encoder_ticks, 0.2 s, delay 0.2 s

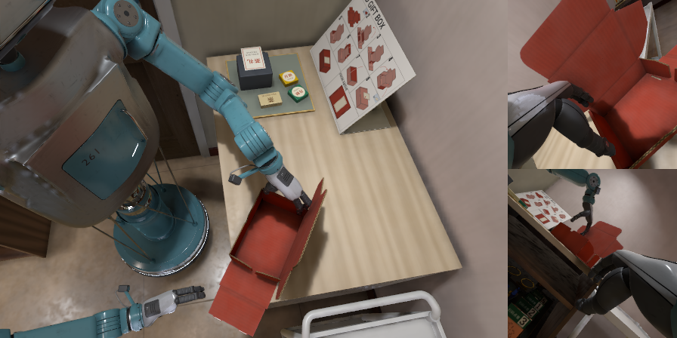R joints 20 54 -67 88 46 33 -1, 422 -200 796, 53 47 -71, 53 47 71, 48, tips 16 15 125, 21 78 125, 4 78 125. L joints 44 17 -39 99 17 -88 35, 551 115 943, 0 0 -100, -100 10 0, 89, tips 15 5 124, 21 -99 125, 4 -99 125. Torso joints 346. Base. Camera 596 -182 1704, -19 41 -89, 91 42 1
2273,2667,1281,3052,2568,2418,2034,48,16,15,125,21,78,125,4,78,125,2550,2241,1609,3176,2240,1052,2446,89,15,5,124,21,-99,125,4,-99,125,346,0,0,2048

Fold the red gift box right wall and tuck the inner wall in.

2281,2635,1259,2985,2542,2455,2059,48,16,15,125,21,78,125,4,78,125,2528,2240,1599,3155,2222,1091,2448,89,16,5,124,21,-98,125,4,-99,125,346,0,0,2048
